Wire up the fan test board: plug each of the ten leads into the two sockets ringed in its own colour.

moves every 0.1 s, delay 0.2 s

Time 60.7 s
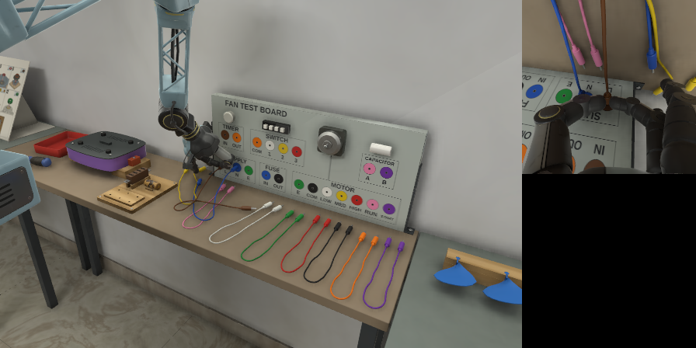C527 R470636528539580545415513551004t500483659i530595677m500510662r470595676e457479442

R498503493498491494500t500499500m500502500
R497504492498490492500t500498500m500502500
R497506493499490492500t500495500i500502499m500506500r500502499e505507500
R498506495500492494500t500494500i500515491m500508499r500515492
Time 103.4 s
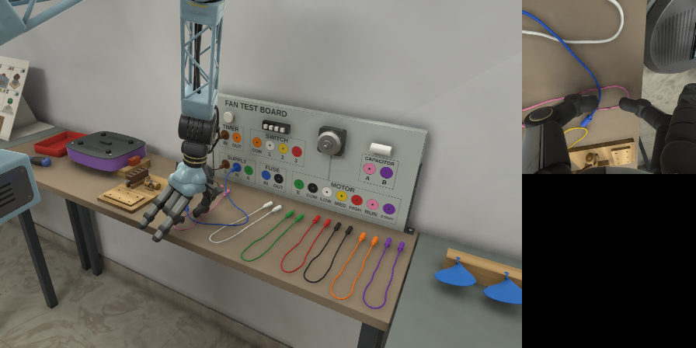C527 R454646467484599503435491425031t500471658i530623659m500526660r470625657e472472421

R491488507509499512500t500502499m500497499
R489491509510499514500t500501500m500499500
R489492509511499515500t500503500m500498500
R489493509511498516500t500505498i500502499m500491497r500498501
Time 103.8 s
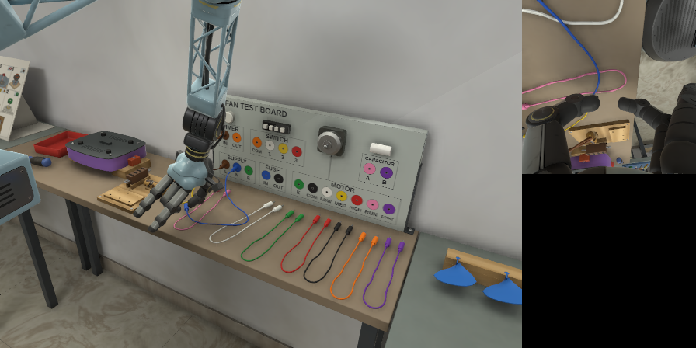C527 R450640470471595512436490423027t500473658i530622660m500524659r470625657e481473407

R488493509511499516500t500499500i500503497m500500501r500500499
R488493509511499516500t500501500m500500501r500501499e535563440
R490493508511499515500t500505498i500498501m500492497r500498502e530568440
R493494507509500513500t500500501i500501499m500500501r500501500e521561452
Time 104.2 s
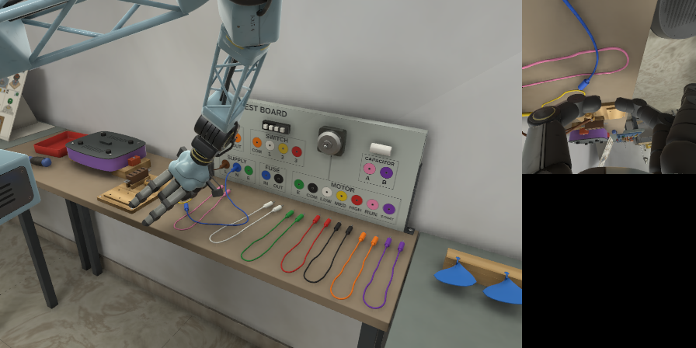C527 R445637474452584524440488421022t500475657i530623658m500520659r470623658e497489385

Rt500500501m500502501e511537471
R497499502502500503500m500505502
hold
hold
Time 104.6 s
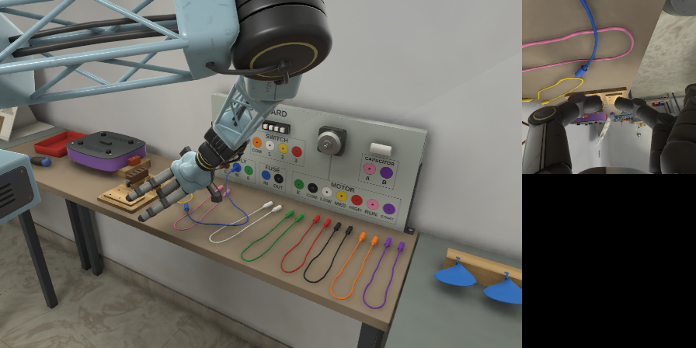C527 R442634476440574531443488419020t500477658i530624657m500520660r470625657e506511367

R503504502500506500500e501503494
R504508504500512500500e502505490
R505510505501516500500e501506491
R505509505501517499500e500501494
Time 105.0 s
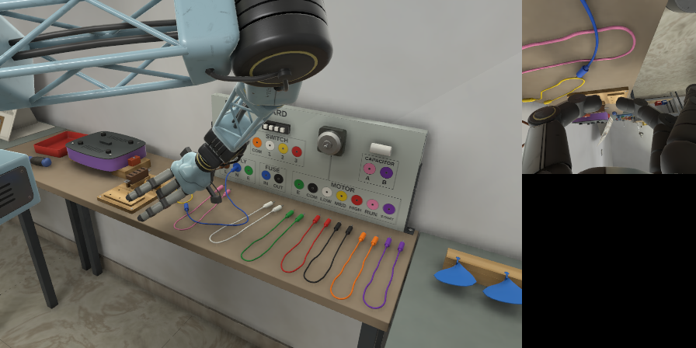C527 R443636477443574536437488424021t500476658i530624657m500521660r470625657e507513365

R505509506501517499500
R504509506500517499500
R505510506500517500500
R505510506501517500500
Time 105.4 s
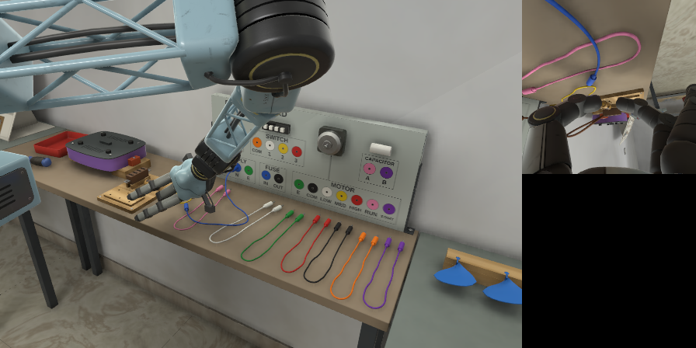C527 R445639479452574547422489439021t500476658i530624657m500521660r470625657e507513363

R506510506501517499500
R505511506500516499500
R503513505500512499500
R503514502500508499500
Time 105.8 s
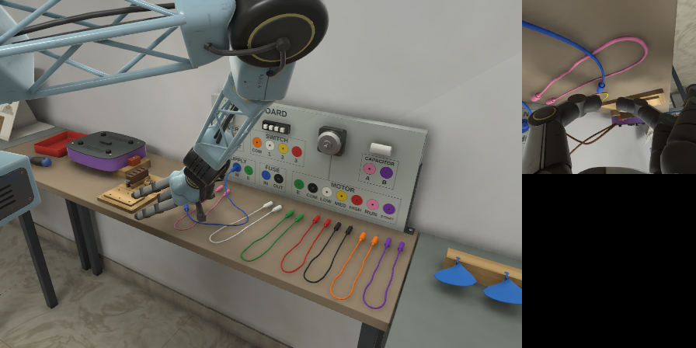C527 R447643482465574558409489459021t500476658i530624657m500521660r470625657e505506372

R502509500500504499500
hold
hold
hold
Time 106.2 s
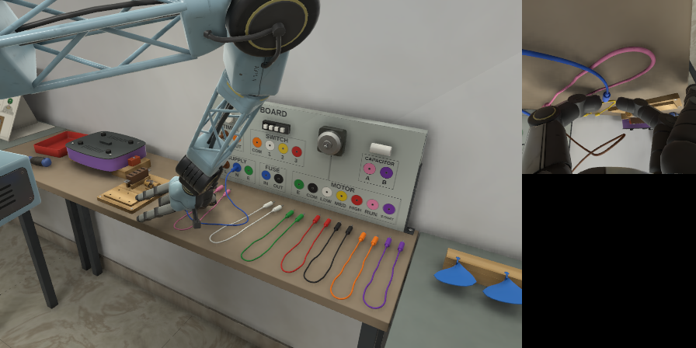C527 R448648483471574561406490468021t500476658i530624657m500521660r470625657e503504380

R499502505
R498505510
R498507510
R499506506
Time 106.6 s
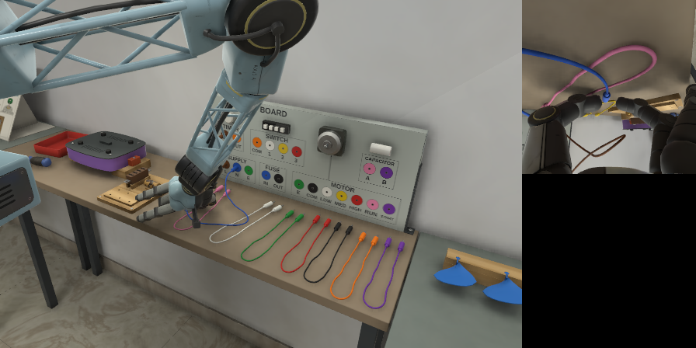C527 R448648484471574561406490468021t500476658i530624657m500521660r470625657e502504381

R500504498
R501504494
R501505490i500499501
R502506489t500502501m500498500
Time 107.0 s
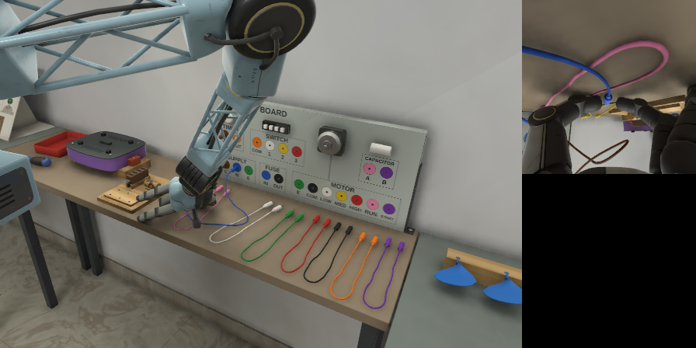C527 R448650486472574561406490468021t500477657i530625656m500521660r470625657e502506384

R501506492t500505501m500495500
Rt500504501
Rm500495500
Rt500502501m500495500
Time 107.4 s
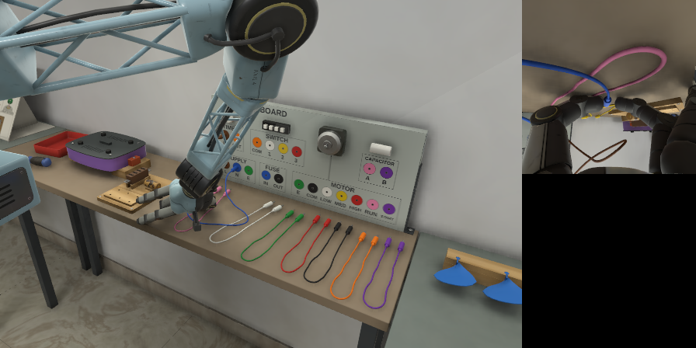C527 R449650484472574561406490468015t500480657i530627655m500518660r470625657e503506382

Rm500495500
Rt500503501m500495500
Rm500495500
Rt500499501m500499499
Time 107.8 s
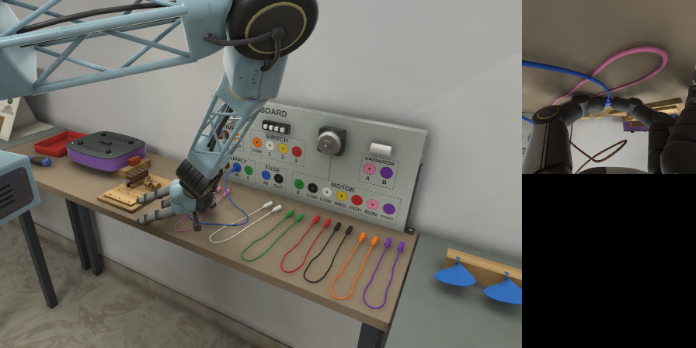C527 R449650483472574561406490468007t500482656i530627655m500513660r470625657e503506382

Rt500507497i500494505m500487493r500498502
Rt500514492i500493506m500477484r500494505
R499505498t500519489i500493506m500470478r500492507
R499505498i500493506r500492506
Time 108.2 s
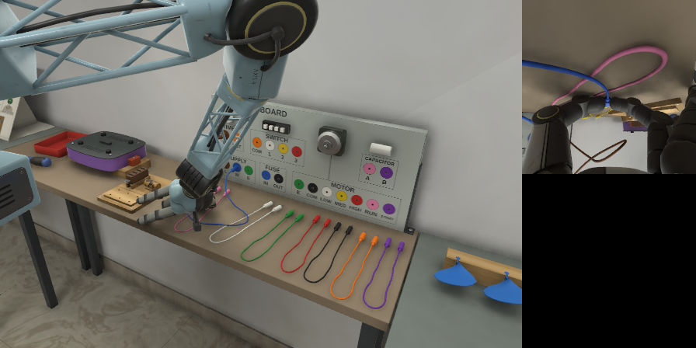C527 R449650483472574561406490468005t500482657i530626656m500511660r470623659e503506382

R500502494t500520488m500470477r500492506
R502498490i500493506m500469477r500492506
R504496483t500521487i500493506r500492505
R505495479i500492506m500468476r500492505
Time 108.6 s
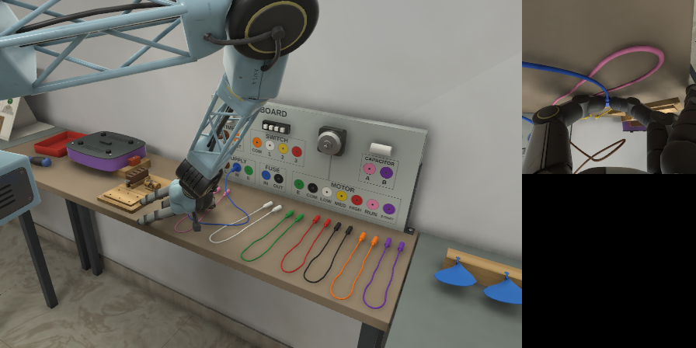C527 R449650482471574561406490468005t500483658i530623658m500511660r470614666e503505381

R505492478t500520487i500492506m500470477r500493504
R504487482t500517490i500492506m500474482r500492505
R502482489t500514492i500492505m500479486r500492505
R500481497t500511494i500492505m500483490r500493503
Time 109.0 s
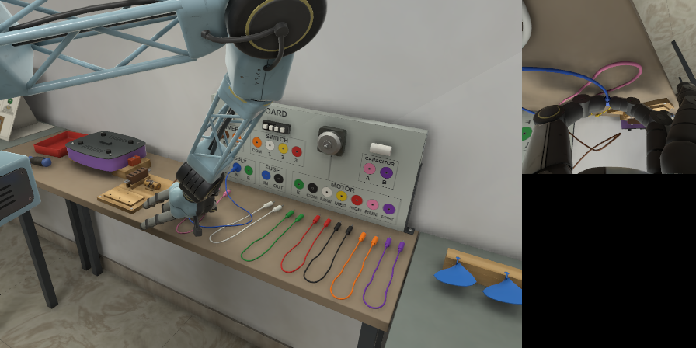C527 R451647474472574561406490469004t500483659i530614665m500511661r470604672e504503373

R499487501i500492505m500483489r500499500
Ri500492505r500500499
Ri500492504r500498500
Ri500493504r500497501
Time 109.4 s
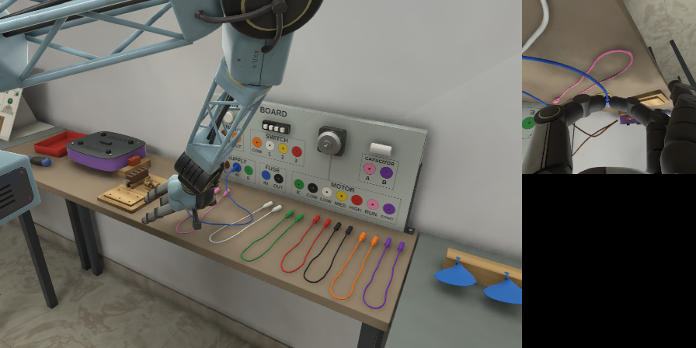C527 R451641472472574561406490468004t500483659i530604672m500510661r470598675e503497368

R502499500500501501500i500494503r500497501
R509496500500506502500
R517492500499511503500
R523488500499515504500t500512492i500499500m500482488e498489489
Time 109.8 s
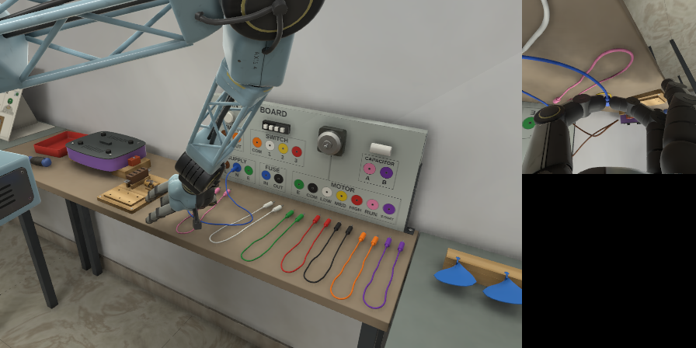C527 R452641473472574561405489470004t500483659i530596676m500510661r470595676e503498368

R526486501499517505500t500514491m500479486r500501500
R528487501500518505500t500516490m500476483
R529488503500518504500t500518488m500473480
R529491507500518503500t500519487m500471478
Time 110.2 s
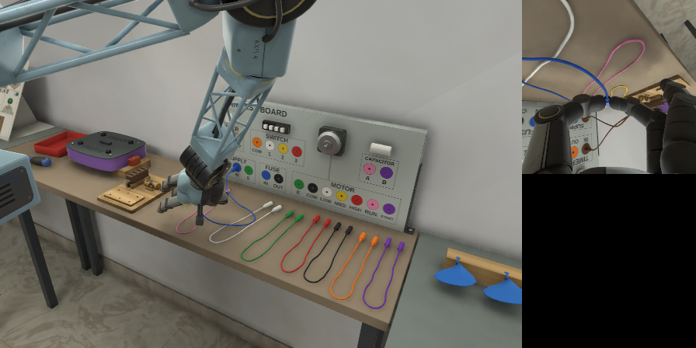C527 R461636473481573565402483491004t500483659i530594677m500511661r470595676e502494364

R530493511500518502500t500521485m500468475
R531497516500519500500
R532500520500519498500e493490533
R532505525500518496500
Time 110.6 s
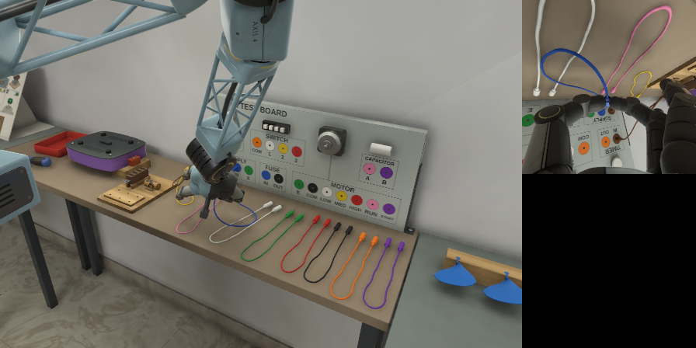C527 R474633476495573568404478516004t500483659i530594676m500510661r470595676e501489364

R533508529499518495500
R531508532498516495500
R528507533498513496500e485497551
R524504530499509497500e488501539
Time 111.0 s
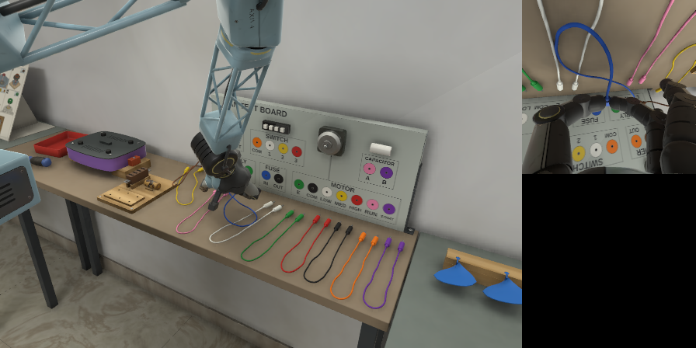C527 R488635487515573567410483540004t500483659i530594676m500510661r470595676e497486380

R521503528499505498500e490502530
R516501526499502498500e492502523
R513500523
R508499513
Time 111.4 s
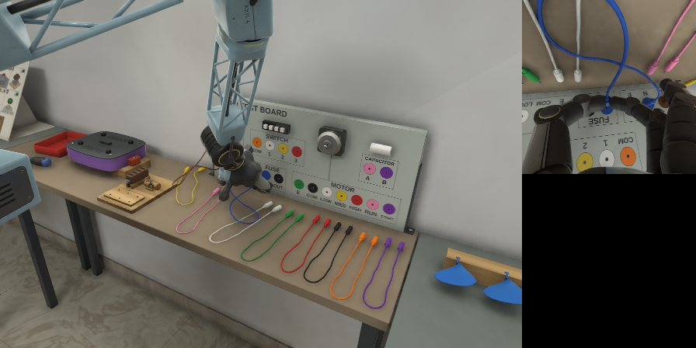C527 R498637499525573563414486550004t500483659i530594676m500510661r470595676e492486396

Rt500519487i500499501m500471479r500498501
Rt500518488i500499500m500472480
R499500500t500520486m500470477r500499500
Rt500522485i500501499m500467474
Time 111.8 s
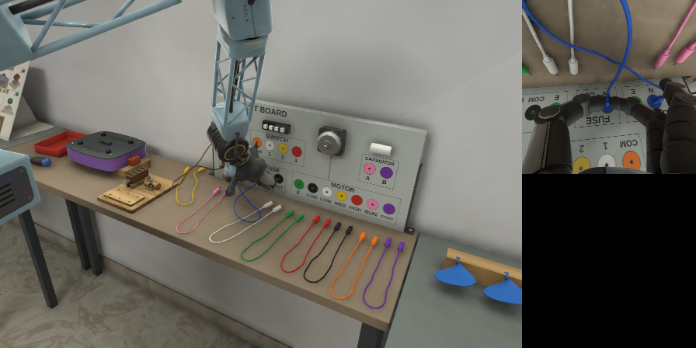C527 R501636503526573563414487550004t500483659i530593677m500510661r470594677e491486401

hold
Rr500501500
R500500501500501500500
R502500503
R503500506500502501500
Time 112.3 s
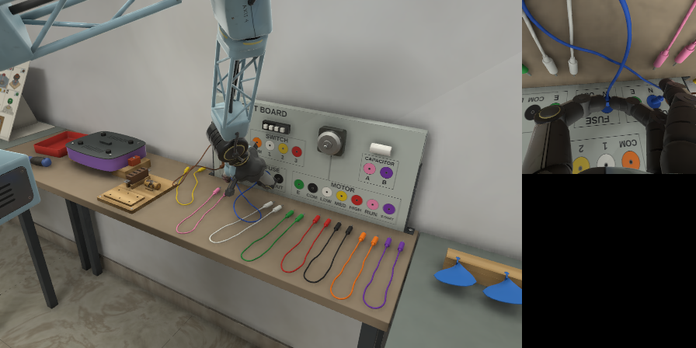C527 R500637503526573563414487550004t500483659i530593677m500510662r470594676e491486401

R504500507
R504500507
R503500507
R503500506
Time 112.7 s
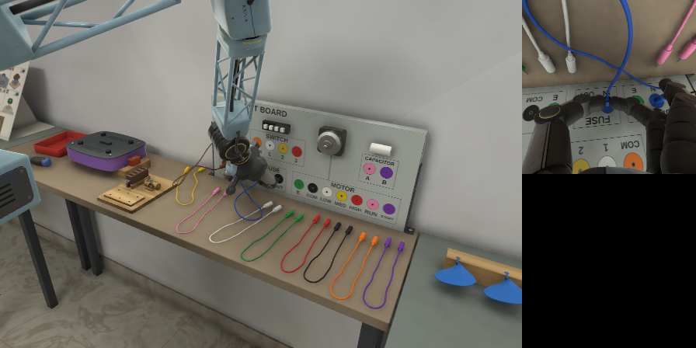C527 R502637506526574562415487551004t500483659i530593677m500510662r470594677e490486403

R503500507500501500500
R503500508
R503500509500503500500
R504500510
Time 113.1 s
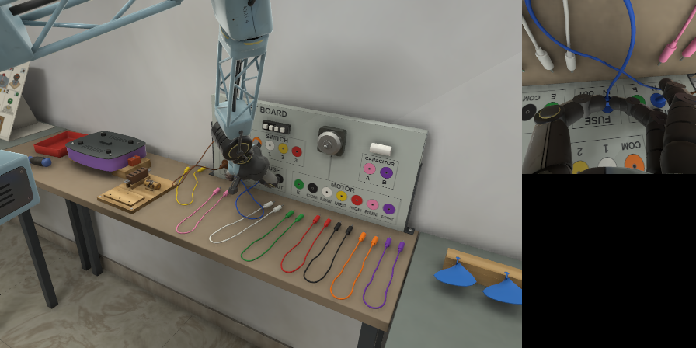C527 R503637507525574563414487550004t500483659i530593677m500510662r470595676e490487403

R505500511
R505500512
hold
R504500512499506501500
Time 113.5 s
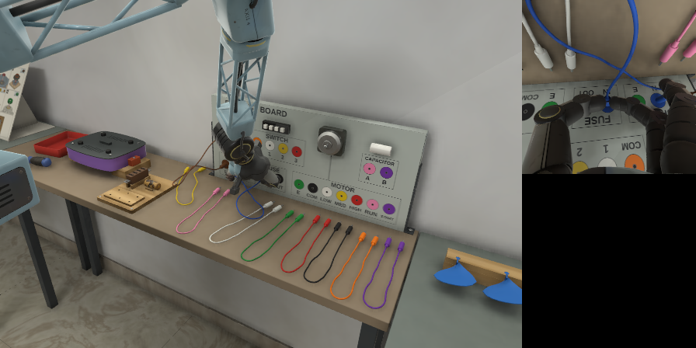C527 R503637507524573564413487548004t500483659i530593677m500510662r470595676e491488402

hold
hold
R502499509499506501500
R502499508499505501500
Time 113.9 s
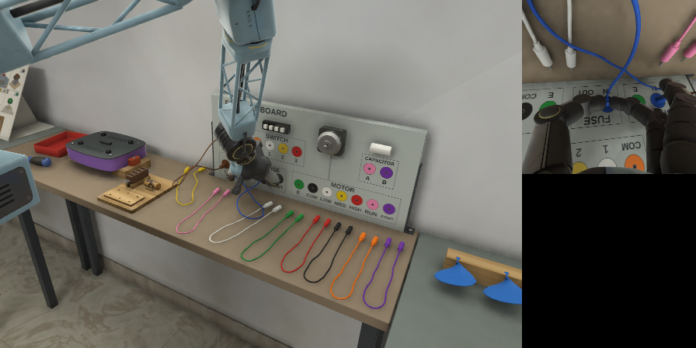C527 R503637507523573564412487546004t500483659i530593676m500510662r470595676e491489401

R501500506499503501500
R500500504499502501500
R500500503499501500500
R499500501499499500500
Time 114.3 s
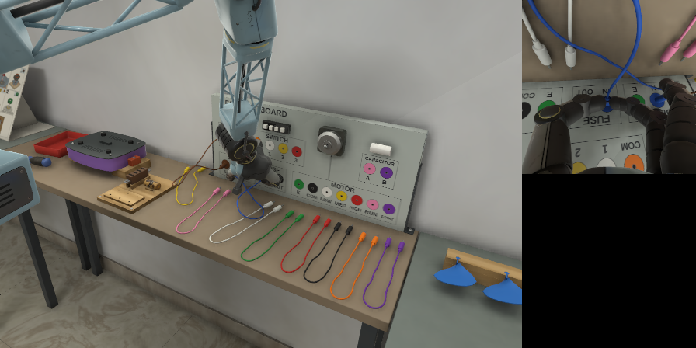C527 R503637508522573564412487545004t500483659i530593676m500510662r470595677e492489401

R498500500500498500500
R498500499500497501500
hold
R498500499500499500500
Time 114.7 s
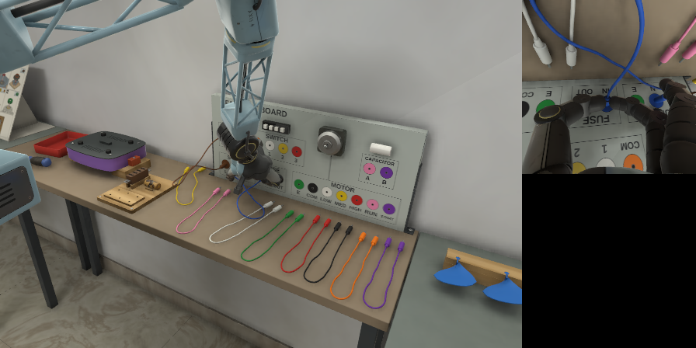C527 R503637508521573565411487543004t500483659i530593676m500510662r470594677e492488400

hold
hold
R499500500
R499500501
R500500502e502503498
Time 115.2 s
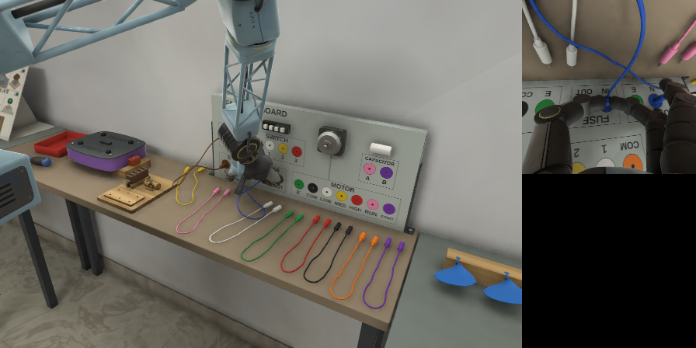C527 R503637507520573565410487542004t500483659i530593676m500510663r470594677e493489399

R500500503
R501500504
R502500505
hold
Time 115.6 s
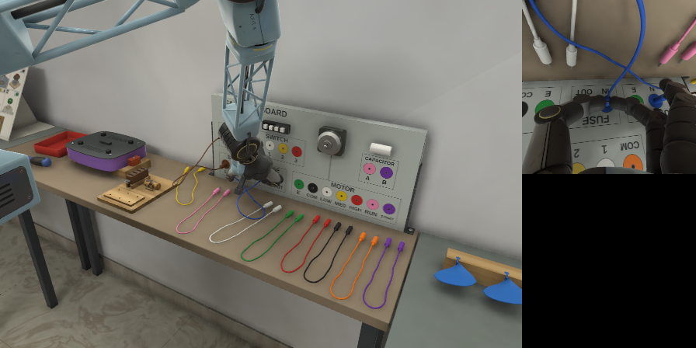C527 R503637508520574565410487542004t500483659i530593676m500510663r470594677e493489399

hold
hold
R501500502500499500500t500522485i500502500r500501499
R500500501t500516490i500510496m500476482r500509495
R500501500t500504496i500517491m500495493r500522487
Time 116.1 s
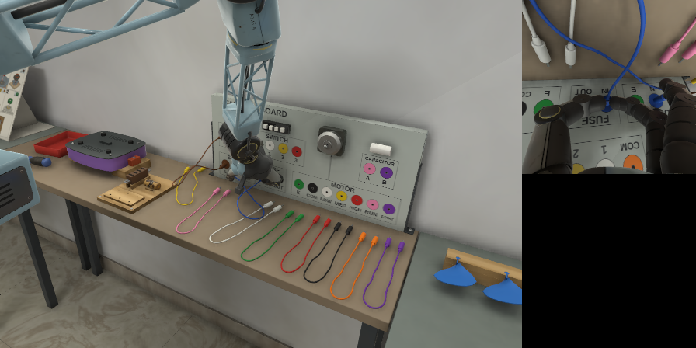C527 R503637508519574565410487542004t500483659i530593676m500511663r470594677e493489399

R499501499500499500500t500497499i500519489m500507497r500522487
R497503497500497500500t500496499i500518488m500509497r500516489
R496504495500496501500t500495500i500521484m500509500r500512491
R497506496499497501500t500497500m500504501
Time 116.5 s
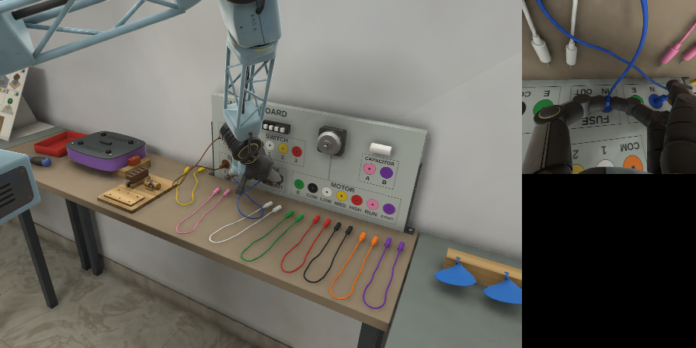C527 R503637508519574565409487541005t500483658i530606671m500512660r470613666e493490398

R499506499t500499500i500507494
R499504501500499500500i500501499m500499500
Ri500499501m500499500
hold
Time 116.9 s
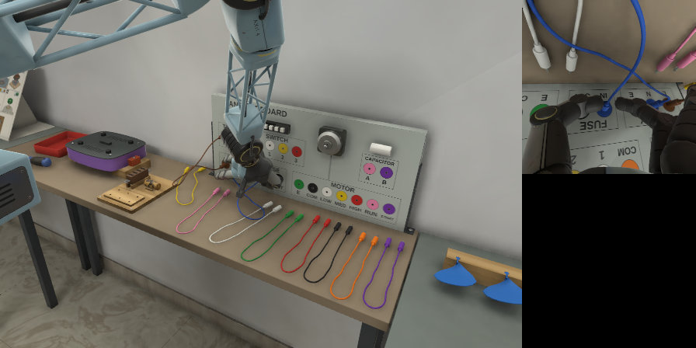C527 R502639507515574565408487537017t500479658i530626656m500520660r470624657e494492397

Rt500502500m500498500
Rt500505500m500495500
hold
Rt500504500m500495500
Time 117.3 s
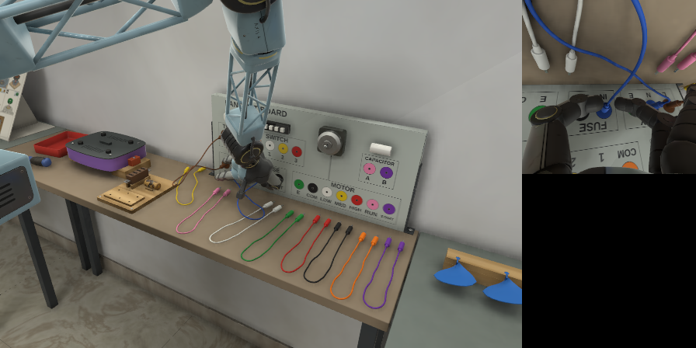C527 R502639507515574565408487536016t500479658i530625657m500518660r470625657e495492396

R500500500t500504500m500495500
Rm500495500
Rt500504500m500495500
Rt500500499m500499500
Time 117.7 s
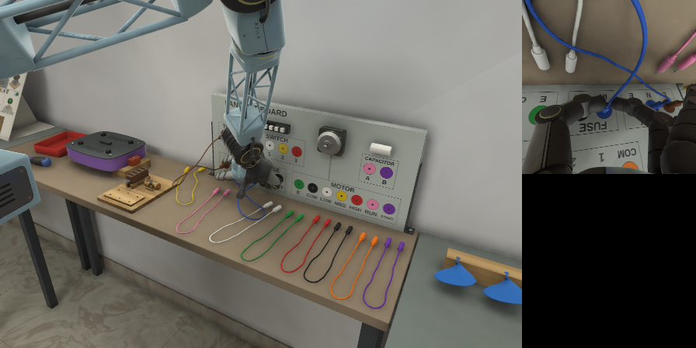C527 R502639507515574565408487536005t500484658i530625657m500512660r470625657e495492396

Rt500504497i500497503m500493496r500497502
Rt500508495i500493506m500486492r500494505
Rt500511493i500493506m500483489r500493506
Rt500511494i500492506m500484490r500492506
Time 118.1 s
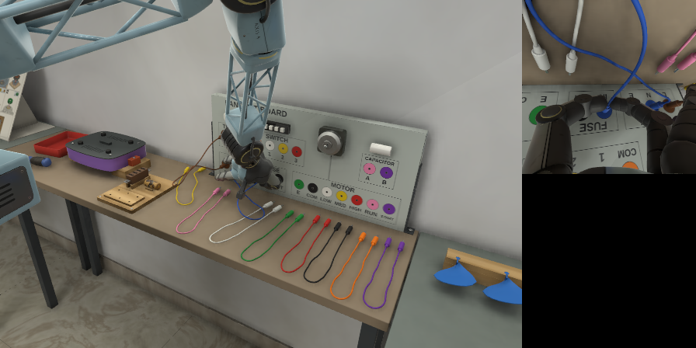C527 R502639507515574565408487536001t500485658i530624658m500510660r470622659e495492396

Ri500492506r500492506
R500500501i500492506r500492506
R501500502t500507496i500492505m500489494r500492505
R502500504t500506497i500492505m500491495r500492505
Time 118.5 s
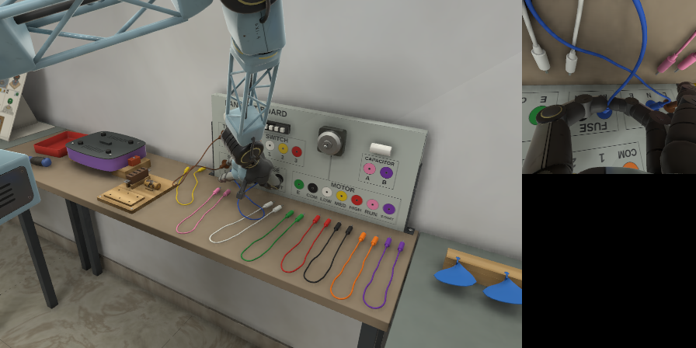C527 R502640507515574565408487536000t500486657i530615665m500508659r470614665e495492396

R503499506t500507496i500492505m500489494r500492505
R503499509t500508496i500492504m500487493r500492505
R504499510t500509495m500486492r500493503
R504499511t500510495i500496502m500484491r500497502
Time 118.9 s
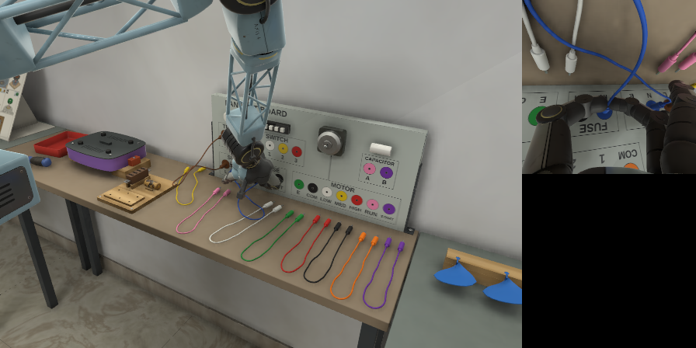C527 R503640507515574565408487537000t500487657i530604672m500509659r470604672e495493397

R504500509i500495502r500497501
R504500509r500497501
R504500511r500498500
Rr500498501
